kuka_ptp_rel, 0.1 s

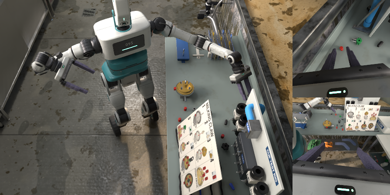R joints -32 75 77 119 -48 88 -22, 331 -308 306, 41 71 -58, 84 -54 -7, 128. L joints 51 52 -23 67 -130 69 6, 664 553 76, 63 12 -76, 19 -98 0, 40. Torso joints 333. Base. Camera 1321 -347 1327, -58 21 -79, 40 91 -5

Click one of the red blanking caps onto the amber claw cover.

R: PTP_REL {A1 -0.01, A2 -0.01, A3 -0.03, A4 -0.04, A5 0.00, A6 0.00, A7 -0.05}
L: PTP_REL {A1 0.23, A2 -0.14, A3 -0.09, A4 -0.39, A5 -0.05, A6 -0.09, A7 -0.20}
